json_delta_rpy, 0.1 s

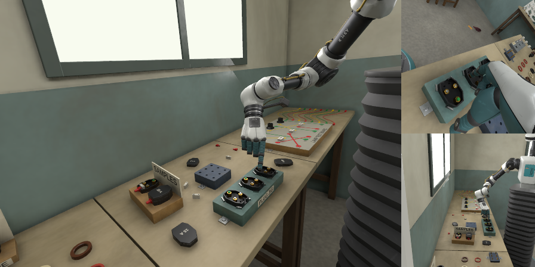R 309 -304 85, 0 0 -100, 50 86 0, 71, tips 15 -12 123, 15 105 124, 6 43 75, -10 40 66, -21 39 60. Base. Camera 639 215 375, -25 -92 -30, -95 28 -9

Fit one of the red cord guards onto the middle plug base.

{"arm": {"position": {"x": -0.5, "y": -5.0, "z": 1.0}, "rotation": {"roll": 0.0, "pitch": 0.0, "yaw": -4.0}, "grip": 0.53, "thumb": {"thumb_x": 1.0, "thumb_y": 8.0, "thumb_z": -1.0}, "index": {"index_x": 0.0, "index_y": -10.0, "index_z": -3.0}}}
